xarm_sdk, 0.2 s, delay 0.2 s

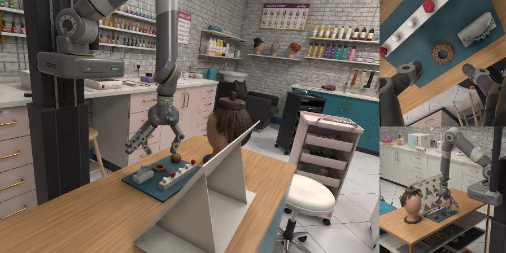R 472 53 96, 0 0 -100, -66 -75 0, 70, tips 0 -48 176, 30 118 163, 0 45 178, -30 118 163. Base. Camera 963 -597 454, -48 82 -30, 84 53 11
arm.set_servo_cartesian([472.1, 52.6, 96.3, 180.0, -0.2, -41.0])
arm.set_gripper_position(388)
arm.move_thumb(0.0, -47.8, 175.7)
arm.move_index(30.3, 117.9, 162.9)
arm.move_middle(0.0, 45.1, 178.1)
arm.move_ring(-30.3, 117.9, 162.9)
base.move(0.0, 0.0, 0.0)

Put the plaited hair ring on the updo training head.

arm.set_servo_cartesian([471.9, 52.5, 85.6, 180.1, -0.3, -40.7])
arm.move_thumb(0.0, -47.7, 175.8)
arm.move_index(30.3, 121.3, 159.5)
arm.move_middle(0.0, 45.5, 178.1)
arm.move_ring(-30.3, 121.3, 159.5)
